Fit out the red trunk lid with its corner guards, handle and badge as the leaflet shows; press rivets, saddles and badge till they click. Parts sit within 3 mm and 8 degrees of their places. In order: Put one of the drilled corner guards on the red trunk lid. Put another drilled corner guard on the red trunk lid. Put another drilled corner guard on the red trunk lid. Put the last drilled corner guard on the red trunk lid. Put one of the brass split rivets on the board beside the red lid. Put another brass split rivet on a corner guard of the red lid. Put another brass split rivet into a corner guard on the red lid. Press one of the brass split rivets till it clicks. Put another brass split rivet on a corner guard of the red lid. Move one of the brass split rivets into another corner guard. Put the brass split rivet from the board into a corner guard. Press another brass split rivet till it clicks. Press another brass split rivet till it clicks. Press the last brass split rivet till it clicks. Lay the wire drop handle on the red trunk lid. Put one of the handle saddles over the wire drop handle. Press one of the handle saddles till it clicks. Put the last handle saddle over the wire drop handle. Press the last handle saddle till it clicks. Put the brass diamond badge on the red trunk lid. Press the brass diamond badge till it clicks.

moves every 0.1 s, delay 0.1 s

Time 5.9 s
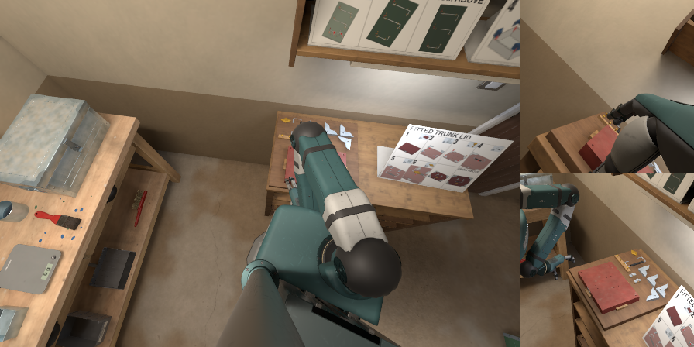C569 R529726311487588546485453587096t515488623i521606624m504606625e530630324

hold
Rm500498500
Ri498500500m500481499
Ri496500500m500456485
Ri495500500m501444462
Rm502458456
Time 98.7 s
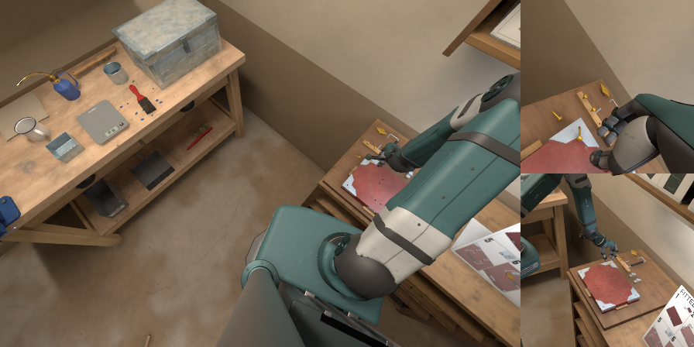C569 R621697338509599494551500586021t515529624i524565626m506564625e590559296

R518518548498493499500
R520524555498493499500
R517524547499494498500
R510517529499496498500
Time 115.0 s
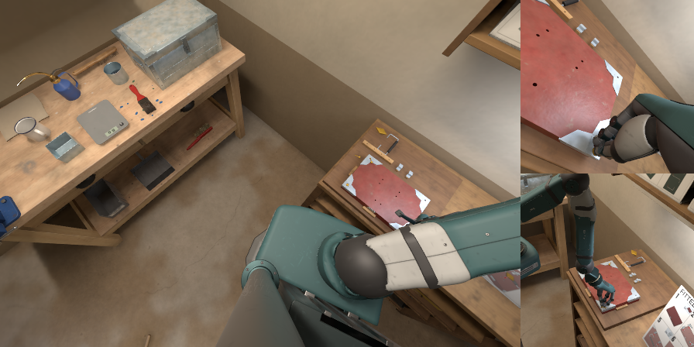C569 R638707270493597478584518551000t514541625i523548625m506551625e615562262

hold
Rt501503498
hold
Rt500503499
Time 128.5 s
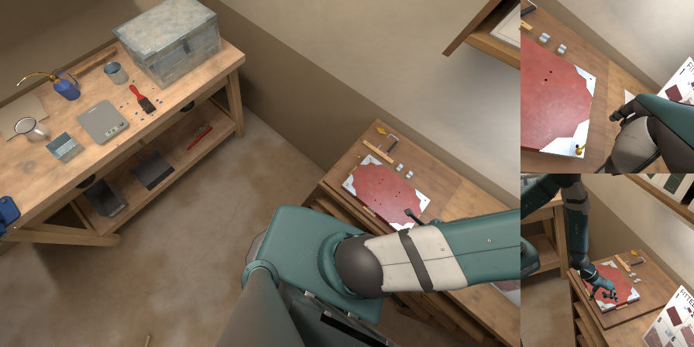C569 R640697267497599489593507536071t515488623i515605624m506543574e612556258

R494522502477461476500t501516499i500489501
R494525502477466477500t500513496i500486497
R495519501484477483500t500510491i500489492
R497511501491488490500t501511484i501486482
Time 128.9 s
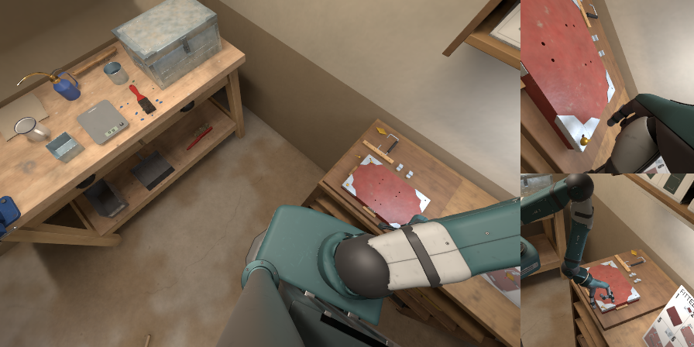C569 R639706267540586468563499578046t515506622i515589624m506543574e622575265

R499505501496495496500t501511486i501489485
Rt501511491i501490491
Rt500510497i501490498
Rt500505499i500495500
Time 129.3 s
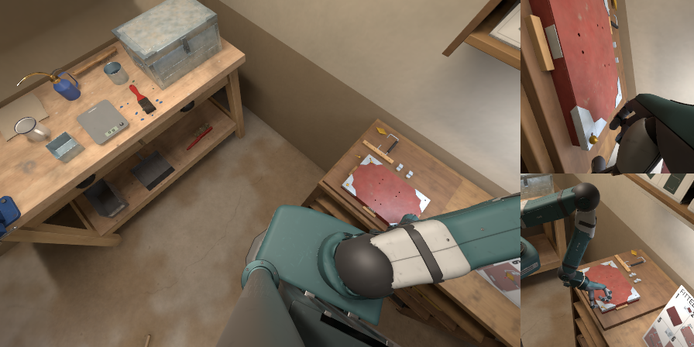C569 R639708267547582467557500582025t517519607i516575608m506543574e623578266

Ri501495500
Ri500496500
hold
Rt500503500i500498500
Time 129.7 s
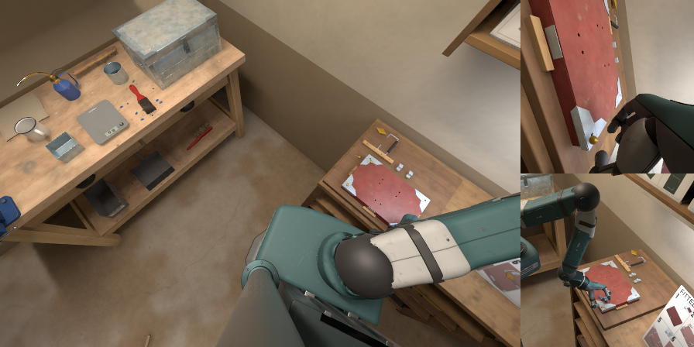C569 R639708267547582467558500582018t516523606i517568608m506543574e623577266

Rt501504500
Rt500501500i500498499
Ri500500499
R499506499t500500499i500498499
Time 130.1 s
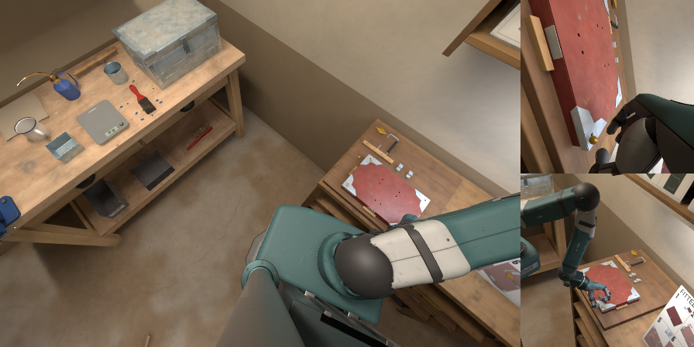C569 R639708267547582467558500582014t517525606i517566608m506543574e623577266

R498515499t500501500m500500498
R499515500m500500497
R500508500i500501501m500500499
Rt501501500m500500502
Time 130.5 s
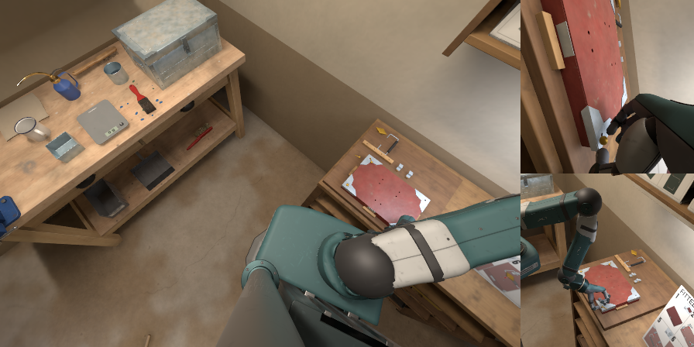C569 R638712267547582467558500582013t517526606i518565607m506543573e625583267

hold
Rt501505500i501495500
hold
Rt500504500i500495500
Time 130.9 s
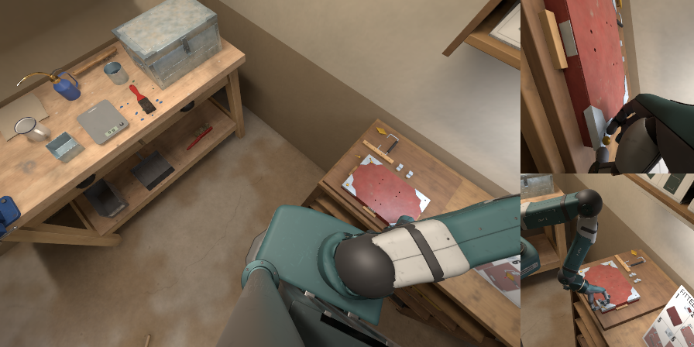C569 R638713267547582467558500582010t518529606i518564608m506543574e625583267

Rt500503500i500495500
Ri500495500
Rt500502500i501495500
Rt500503500i501495500
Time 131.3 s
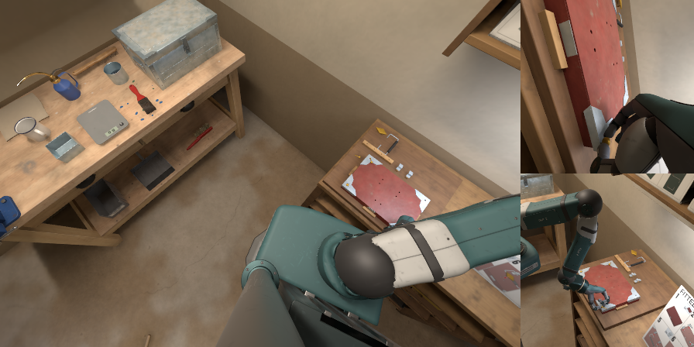C569 R638713267547582467558500582003t518533606i518558608m506543574e625583267

Rt500503500i501495500
Rt500504500i501495500
Rt500499499i500499499
Rt500501498i500499498m500500498
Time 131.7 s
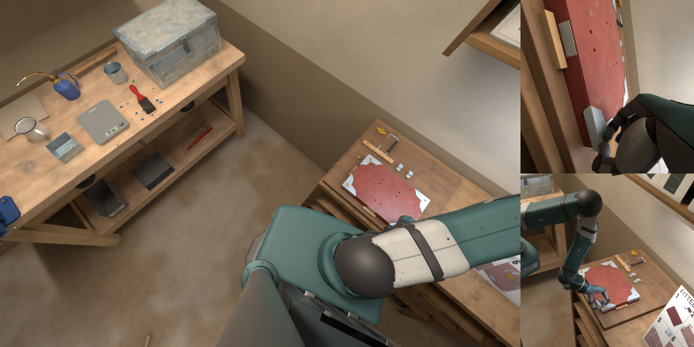C569 R638713267547582467558500582000t518534607i519554609m506543574e625583267

Rt501502498i500498499m500500497
R500500501m500500497
R500498502m500500497
R500497503
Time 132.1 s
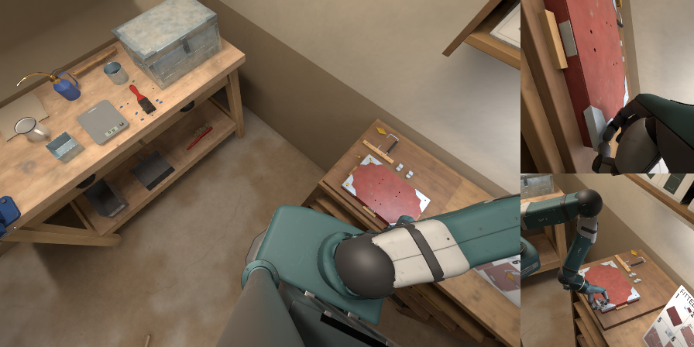C569 R638713267547582467558500582000t518534607i519553608m506543571e625583267

R499498506500498500500t500503499
R498499509500497500500
R498499512500497500500
R499500514500496500500
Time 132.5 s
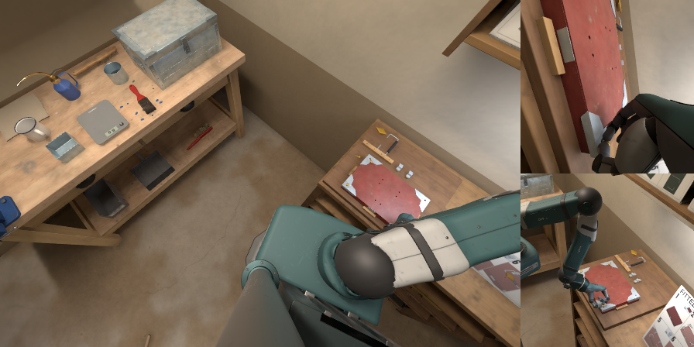C569 R638712269548582468556500583000t518534607i519553608m506543570e624582269

R499500515500496500500
R498500516500495500500
R498500517500495500500
R498500515500496500500
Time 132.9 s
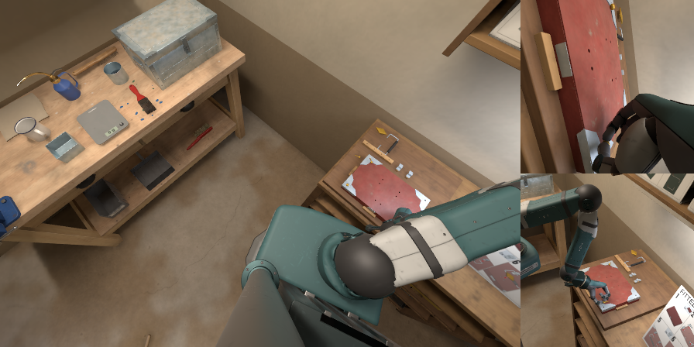C569 R637712275550582471550500587000t518534607i519553608m506543570e622582273

hold
R500500503
R500500501
hold
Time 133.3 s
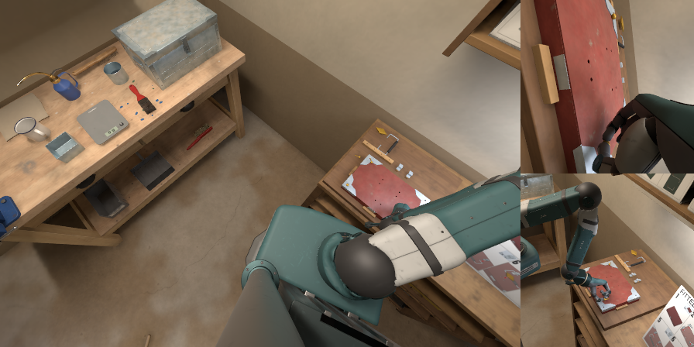C569 R637712279551582473547500588000t518534607i519553608m506543570e621581276

R500499501502502501500
R500499504507507505500
R501500506511511509500
R501500507512514510500
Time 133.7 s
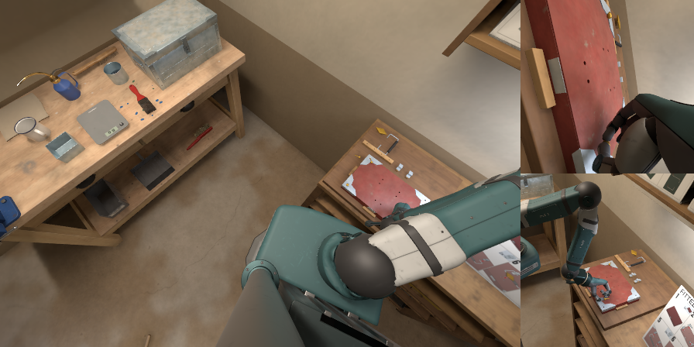C569 R637712280547584475551497586000t518534607i519553608m506543570e620580276

R501500507513514510500
R501500508513515510500
R501500508512515510500
R501500507512515510500
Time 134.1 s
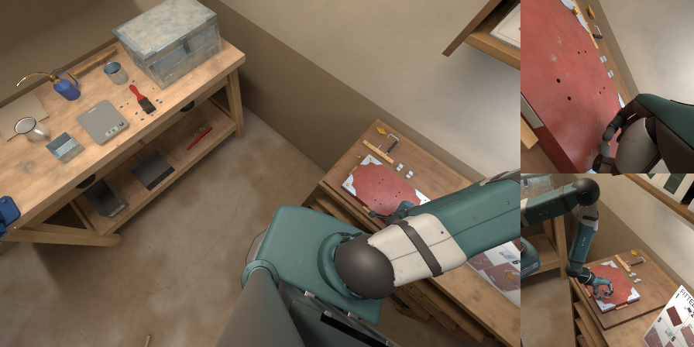C569 R637712284529594483569492572000t517534607i519553608m506543570e619577276

R500500507512515509500
R500500507512515509500
R501500507511515509500
R501501506511516510500
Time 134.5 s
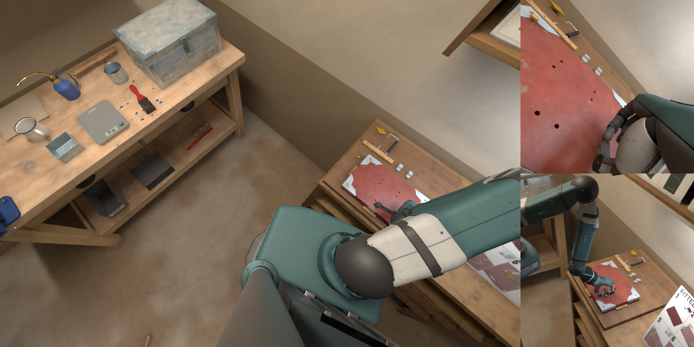C569 R636713287513599496584491553000t517534607i519553608m506543570e618575276

R501501506511516509500
R500501506511516509500
R500501506509514508500
R500500503505508505500i500498499m500500499
